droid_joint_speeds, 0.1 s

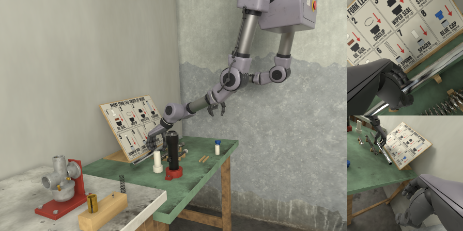R joints 6 10 85 41 -66 -51, 480 -251 122, 0 5 -100, 72 70 3, 45, tips 15 16 124, 23 77 125, 5 77 125, -11 40 66, -27 38 60. L joints 11 -2 55 -18 -30 23, 516 269 34, 0 0 -100, -98 -19 0, 31, tips 15 -23 124, 22 -69 126, 5 -69 125, -13 -69 121, -33 -70 109. Torso joints 598. Base. Camera -320 1149 415, 63 -76 -18, -77 -63 -6

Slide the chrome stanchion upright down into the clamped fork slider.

[-0.01, 0.00, 0.01, 0.00, 0.00, 0.00, 0.53, 0.000, 0.000, 0.000, 0.000, 0.000, 0.000, 0.000, 0.000, 0.000, 0.000, 0.000, 0.000, 0.000, 0.000, 0.000, -0.01, 0.00, 0.01, 0.00, 0.00, 0.00, 0.77, 0.000, -0.013, 0.000, -0.002, 0.017, 0.000, 0.000, 0.014, 0.000, 0.001, 0.016, 0.000, 0.003, 0.015, 0.000, 0.000, 0.000, 0.000, 0.00]
